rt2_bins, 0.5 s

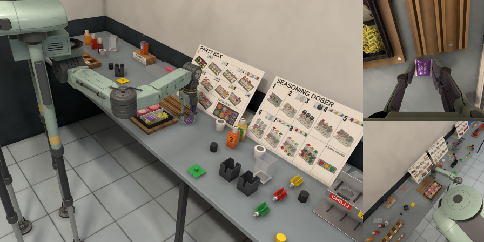R 692 -244 21, 0 0 -100, 100 4 0, 40. Base. Camera 18 -1269 819, 44 71 -55, 87 -49 7

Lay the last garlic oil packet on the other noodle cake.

0 109 138 183 128 129 135 178 128 128 128
